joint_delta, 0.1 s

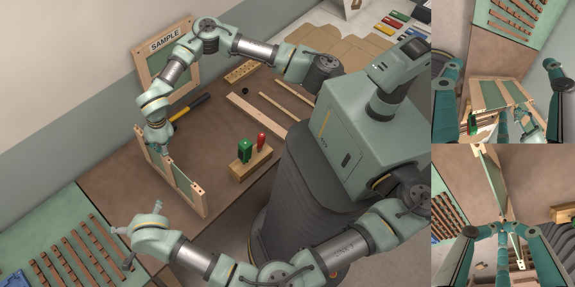R joints 101 43 -108 90 -110 91 40, 562 -270 286, 7 3 -100, -92 39 -5, 3, tips 0 -10 146, 7 4 146, -9 5 146. L joints 90 14 -83 59 -108 84 5, 669 2 335, 18 -42 -89, 94 -18 28, 142, tips 0 82 147, 72 -42 146, -72 -42 146. Torso joints 495. Base. Camera 539 349 1233, -14 -52 -84, -95 31 -3

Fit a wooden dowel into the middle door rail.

R487505503511492482511497t500505497i494496496m507496496 Lt500500500i500500500m500500500 B500500500
